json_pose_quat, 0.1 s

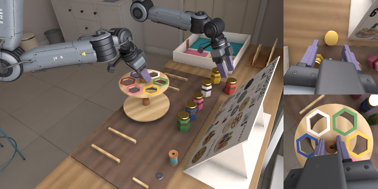R 203 -15 943, 15 36 -92, 92 -38 0, 29. L 457 275 870, 42 -6 -90, -13 -99 0, 60. Base. Camera 631 -571 1402, -50 61 -62, 82 57 -10
{"right": {"position": [0.203, -0.015, 0.943], "rotation": [0.112, -0.815, -0.544, -0.167], "gripper": 0.029}, "left": {"position": [0.457, 0.275, 0.870], "rotation": [0.015, 0.974, -0.064, 0.219], "gripper": 0.060}, "base": [0.000, 0.000, 0.000]}

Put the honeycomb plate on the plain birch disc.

{"right": {"position": [0.203, -0.015, 0.938], "rotation": [0.112, -0.814, -0.544, -0.167], "gripper": 0.018}, "left": {"position": [0.457, 0.275, 0.871]}}
